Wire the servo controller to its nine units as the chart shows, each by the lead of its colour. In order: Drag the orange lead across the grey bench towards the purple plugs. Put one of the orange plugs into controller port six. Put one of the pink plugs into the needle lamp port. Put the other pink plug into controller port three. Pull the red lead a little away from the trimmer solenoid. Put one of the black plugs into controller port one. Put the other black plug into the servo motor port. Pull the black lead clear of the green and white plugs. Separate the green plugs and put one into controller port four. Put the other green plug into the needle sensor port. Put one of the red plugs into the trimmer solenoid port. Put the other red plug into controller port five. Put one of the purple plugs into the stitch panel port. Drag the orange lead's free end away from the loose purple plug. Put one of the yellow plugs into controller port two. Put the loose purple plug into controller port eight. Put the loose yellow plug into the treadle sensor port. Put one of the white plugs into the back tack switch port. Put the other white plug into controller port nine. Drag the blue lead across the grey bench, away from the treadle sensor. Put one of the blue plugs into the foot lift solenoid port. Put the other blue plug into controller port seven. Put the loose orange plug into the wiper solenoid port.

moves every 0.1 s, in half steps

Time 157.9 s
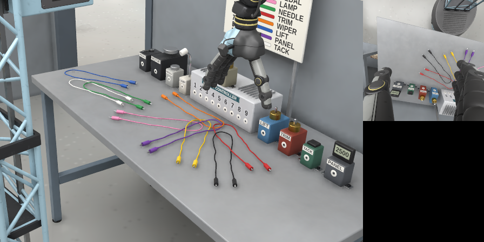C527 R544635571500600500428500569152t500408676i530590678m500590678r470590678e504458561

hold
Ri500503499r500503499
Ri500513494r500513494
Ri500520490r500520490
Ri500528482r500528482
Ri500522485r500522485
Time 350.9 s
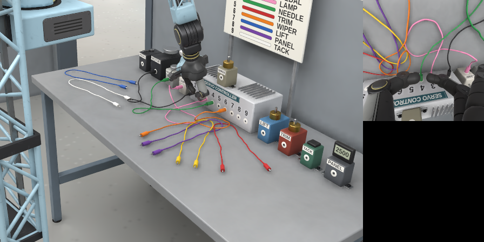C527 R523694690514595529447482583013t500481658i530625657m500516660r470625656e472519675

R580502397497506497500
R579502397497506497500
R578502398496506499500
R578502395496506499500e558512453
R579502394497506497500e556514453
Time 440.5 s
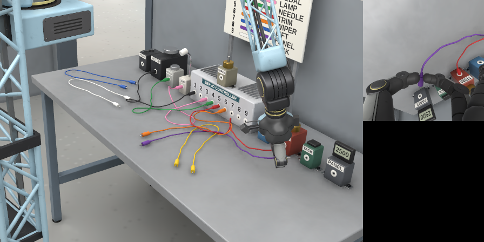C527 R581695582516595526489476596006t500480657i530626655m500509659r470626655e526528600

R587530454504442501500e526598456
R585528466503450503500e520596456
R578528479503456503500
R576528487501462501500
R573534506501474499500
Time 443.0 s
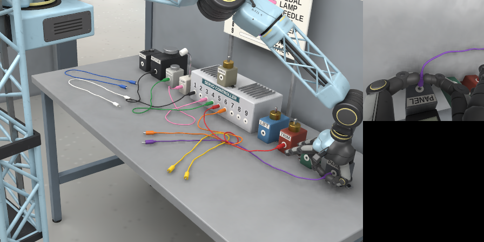C527 R617709581495596527439476575006t500480657i530626655m500509659r470626655e529576589

R504504504
R504500504
R506500505
R507498507
R507498507
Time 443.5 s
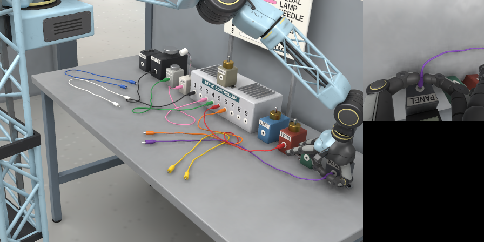C527 R618710582495596527439476576006t500480657i530626655m500509659r470626655e529577588

R510496509
R512498511
R516498515
R518498516500500500500m500485490r500497503
Rt500508497r500495505
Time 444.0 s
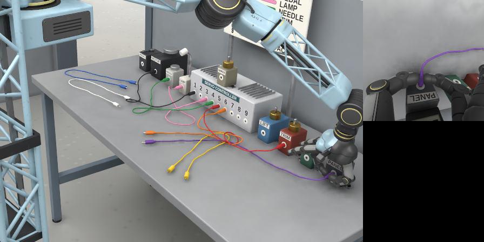C527 R619710583495596527438476575006t500480657i530626655m500509659r470627654e529580587

R514496515r500495505
hold
hold
R506498505t500507497m500488493r500495505
R503498500t500503499m500495497r500498502
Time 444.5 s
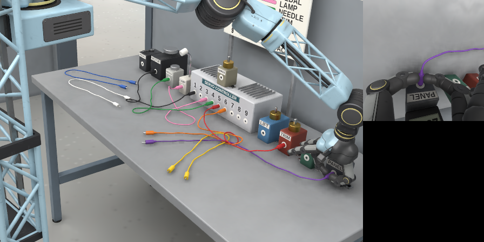C527 R620709583495596527437476574006t500480658i530626655m500509659r470626656e529580587

R500498500t500500499m500499500r500500499
R497500497500506500500t500499500m500501500r500502498
R494502489507510493500t500499500r500500499
R488504481515512484500t500499500m500501500r500500501
R485504478515512481500t500497500m500502500r500499501
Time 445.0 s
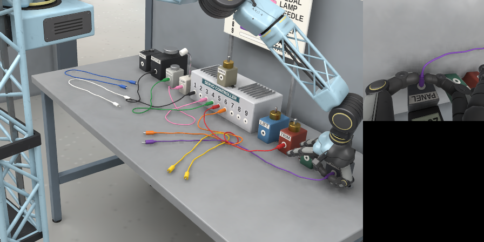C527 R618710581504594534439476575010t500478657i530626655m500511660r470626655e530573587

R488502484t500498500
R497500497t500499500m500501499
Rt500501500
Rt500502500
hold
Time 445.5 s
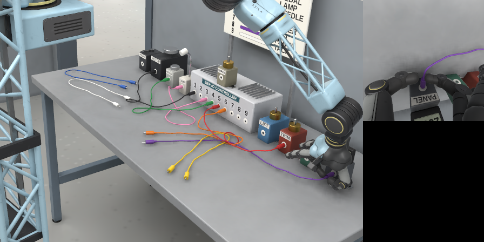C527 R617710580508593536440476576012t500478657i530626655m500513659r470626655e530569586

Rt500504501i500499502m500499501r500498502
R500502503t500506501m500496501
R499502504m500500501
R500502506t500506500m500502500
R502500504t500505499
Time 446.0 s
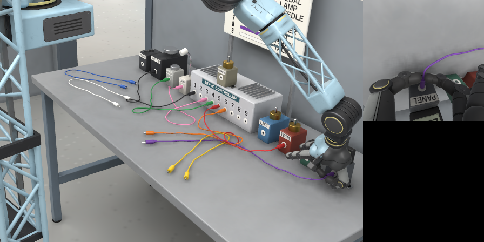C527 R618710581508593535440476576005t500484658i530625657m500513660r470624657e530569586

R503498503t500505500
R504496501t500499500m500499500
R507496504t500503497i500497502m500492496r500497503
R507498507t500506495i500493506m500486493r500493506
R507500507t500510493i500493506m500482489r500493506
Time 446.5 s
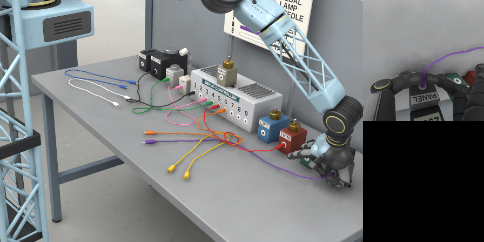C527 R618710581508593535440476576004t500486657i530621660m500513660r470621661e530570586

R510498509t500511493i500492506m500480488r500492506
Rt500513492i500492506m500478486r500492506e501502493
Rt500514492i500492506m500477485r500492506
Ri500492505r500492505
Rt500514491i500492505m500476484r500492505
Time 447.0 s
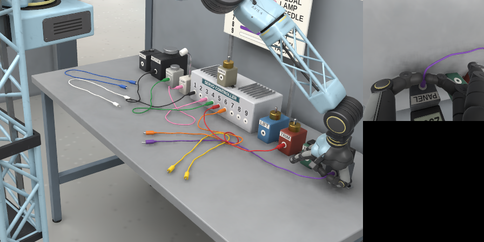C527 R619710581507593535440476576003t500487657i530609669m500513660r470610669e530570585

Ri500492505r500492505
Rt500514491i500492505r500492505
Ri500492504r500492505
R510498509
R512498511
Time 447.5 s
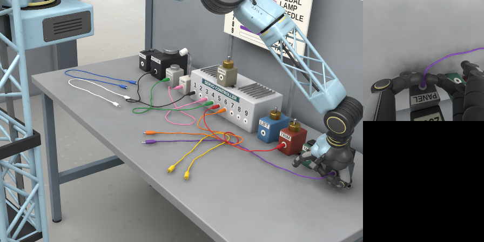C527 R619710581507593536439476576003t500487657i530598675m500513660r470604672e530570585

R513496512i500497501r500497502
hold
hold
Ri500498501r500499501
hold
Rr500500499
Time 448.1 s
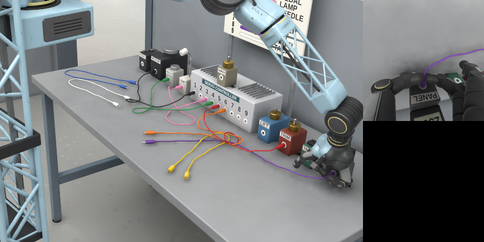C527 R619710581507593536438476575003t500487657i530595676m500513660r470604673e530571585

R511498512r500504498
R512496514
R514496515
R514496515
hold
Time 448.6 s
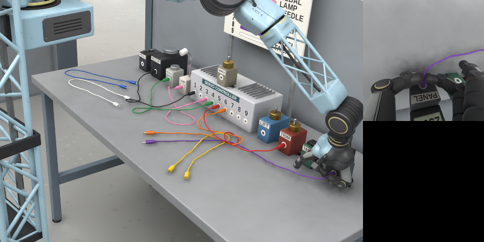C527 R620710581507593536438476574003t500487657i530594677m500513660r470605672e530572584

hold
R507498507i500502499m500477485
R503498503t500507495i500512494m500486491r500505497
R501498501t500497499i500521488m500499498r500512492
R500496500t500492501m500506500r500518486
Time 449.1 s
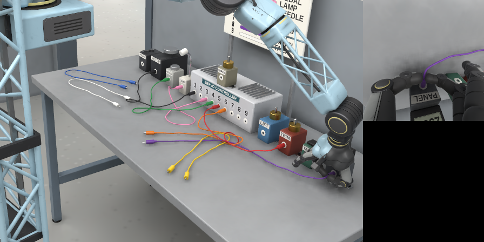C527 R620710581507593536438476574003t500486657i530604672m500513660r470608671e530571584

R494480497t500492501i500516489m500507500r500518486
R487464491t500493501i500513490m500507501r500512489
R468440476t500497501i500510492m500503501r500507494
R447428466t500499500m500500501
R427440488500504500500m500499500
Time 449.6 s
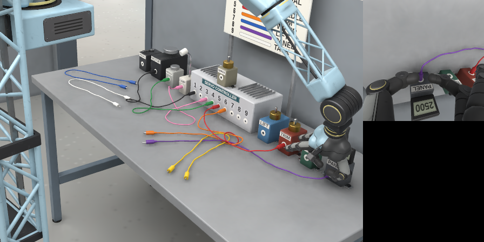C527 R613699577509593536440476576018t500479658i530624658m500520660r470626656e531555587

R412468520497508500500r500499501
R400486545497510500500e485408540
R394490558496512502500e481414542
R389494564496512502500
R388498571497512500500
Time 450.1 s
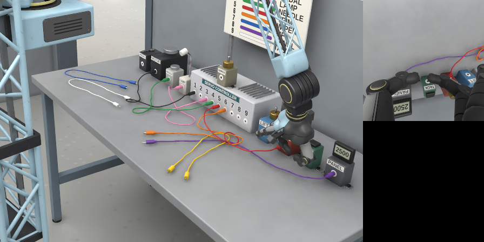C527 R588694588513594532447479582017t500479658i530624657m500519660r470625657e527530596

R389500575497512500500
R391500574496514502500
R389502575496512502500
R389502575497512500500
R391502577497512500500
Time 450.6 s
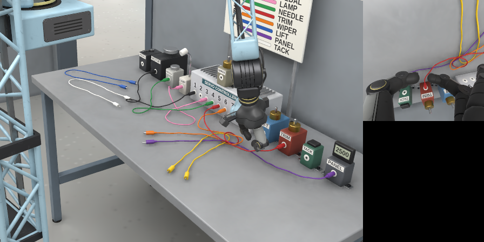C527 R560694607518594528457482588017t500479658i530624657m500519660r470625657e521518608

R392504578497514500500
R394504579496514499500
R395504578496512499500
R394504576496512499500
R394504576497514500500
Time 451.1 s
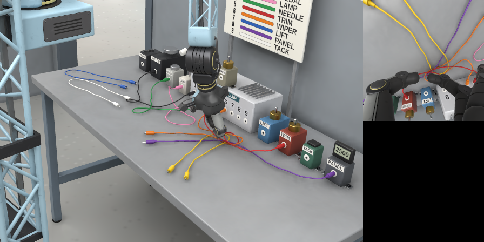C527 R532695627522595522468486594017t500479658i530624657m500519660r470625657e506517640

R394506576496514499500
R392506578496512499500
R392508578496512499500
R394510576496514499500
R402514570497512500500
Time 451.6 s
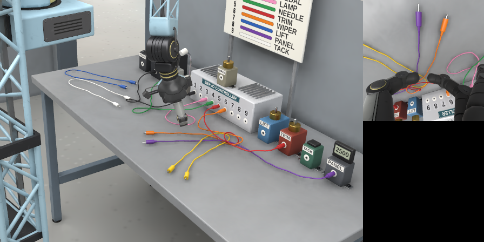C527 R504696647525595516480489597017t500479658i530624657m500519660r470625657e480519668

R417520562497510500500
R441526544497506500500
R469530523497504500500
R490524508
R500512500
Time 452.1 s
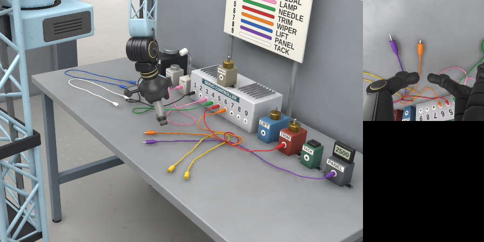C527 R491703656526596512486492599017t500479658i530624657m500519660r470625657e466525680

hold
hold
hold
R494516495501500501500
R490532491
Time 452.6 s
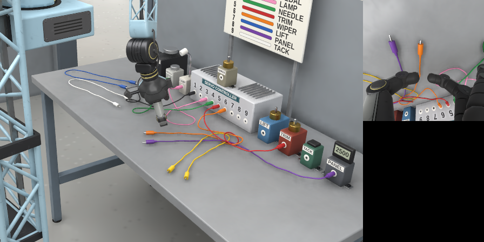C527 R491704656526596512486491599017t500479658i530624657m500519660r470625657e467527680

R488550489503498500500
R490558493504498501500
R493550493
R497532497
R499516499
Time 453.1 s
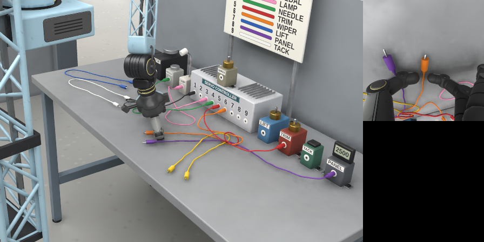C527 R489716654525596514485489598016t500480656i530624657m500519660r470625657e469540682

hold
Rt500499503
hold
Rm500498500
Rt500502502m500495500
R500508503
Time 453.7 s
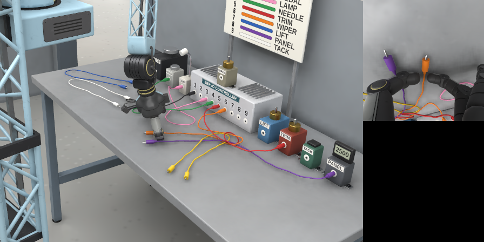C527 R489716654525596514485490598013t500481656i530624657m500517660r470625657e469540682

Rt500502502m500495500
R500506503t500502502m500495500
R500504503m500495500
Rt500502502m500495500
Rt500502502m500495500
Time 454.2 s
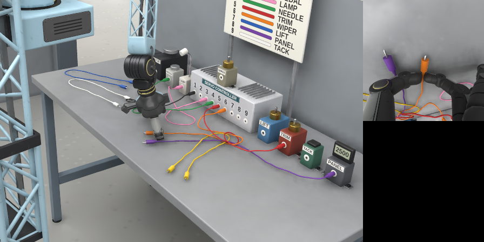C527 R489716654525596514485489598002t500485656i530624657m500510660r470625657e469540682

R499504501t500502502m500495500
Rt500502502m500495500
Rt500503502m500495500
Rt500503501
R500500500t500501500i500499500m500496498r500499501
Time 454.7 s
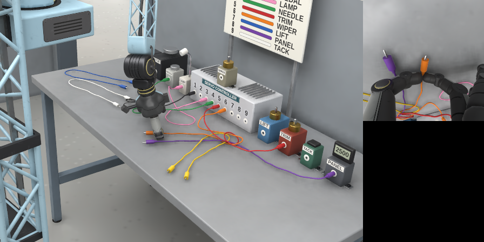C527 R489716654525596514485489598000t500487657i530624657m500508661r470625657e469540681

R503488500t500502499i500495504m500493496r500496503
R511470494503494500500t500504498i500493506m500490494r500492507
R523450480508482500500i500492506m500491495r500492507
R538448464511468502500t500503498i500492506m500492495r500492506
R551462446509458502500t500504498i500492506m500491495r500492506
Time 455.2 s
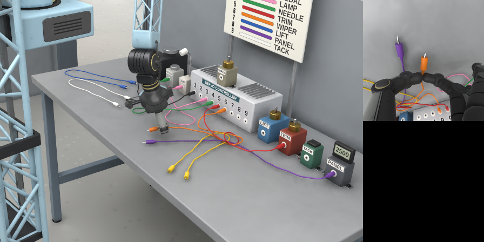C527 R493707651522595522473485595000t500487658i530615664m500507661r470616664e476533675

R557478433503454503500i500492505m500491494r500492505
R557488430501452501500t500505498i500492505m500490494r500492505
R557494430501454501500i500492505r500492505
R559500429501456501500i500492505r500492505
R559508429500456500500i500492505r500492504
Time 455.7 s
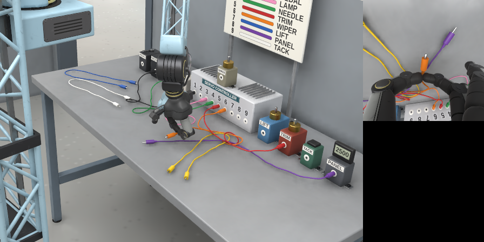C527 R507704634510595531437482576000t500487658i530604671m500507662r470605672e495533659

R559514429499458501500i500491504
R552524439499464501500r500496502e542542460
R540536455500472500500i500495502r500496502
R523544472500480500500r500496502
R512536487499488499500
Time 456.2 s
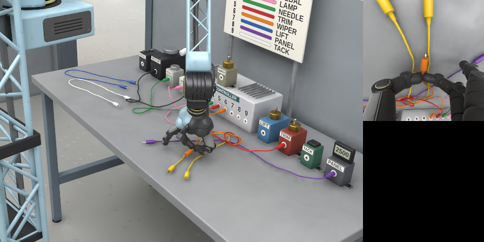C527 R518712620500595532417482553000t500487658i530595676m500507662r470597676e505543650

R505522497
Rt500504498m500491495r500499500
Rt500503499i500501500m500493496r500500499
R500500500t500502499i500506498m500494497r500505497
Ri500508496m500494496r500508496
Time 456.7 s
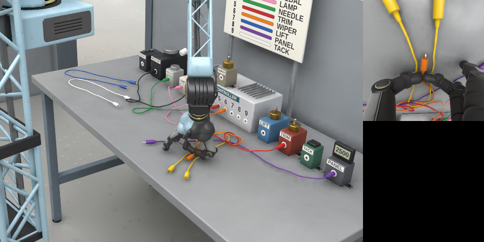C527 R519714619500595532416483551000t500487658i530596676m500507662r470595676e506546650

Ri500508496r500509496
Ri500506496r500507497
Ri500505497r500505497
Rr500503498
Rt500499499i500507496m500499497r500506496
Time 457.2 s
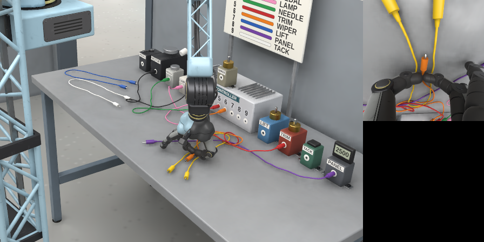C527 R519714620500595532416483552000t500487658i530606671m500507662r470606671e506546650

Rt500494500i500513492m500508498r500513491
Rt500490500i500517487m500514499r500517488
Rt500490500i500513489m500514500r500514489
Rt500493500i500506495
Rt500497500i500503497
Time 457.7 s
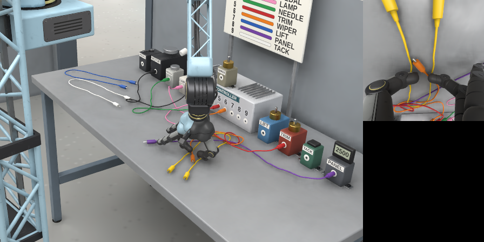C527 R519714620500595532416483552020t500477658i530620661m500521660r470623658e506546650

Rm500501500
Rt500499501i500505496
R500502500i500503497
R500500500
R500484500i500505496
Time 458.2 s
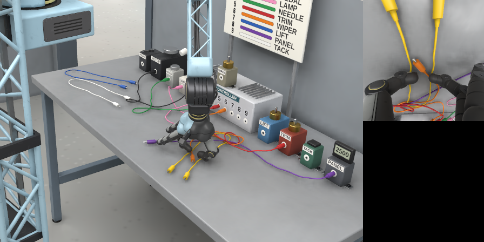C527 R519714620500595531416483552022t500476658i530619662m500522660r470624657e506546650

R499468499500506500500i500505496
R494460492500528500500
R486464485500550500500i500504497
R485470484501566499500
R483478480500572497500
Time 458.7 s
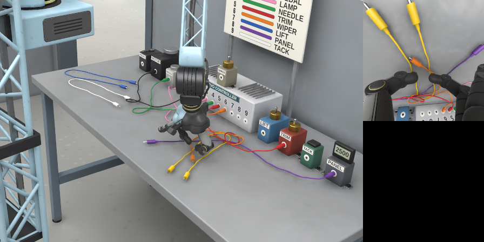C527 R517706617510595530436483575023t500476658i530625657m500522660r470624657e505537648

R483484480499574499500
R482486481499572499500
R482488484499572499500
R482488481497572500500
R483488482497574500500
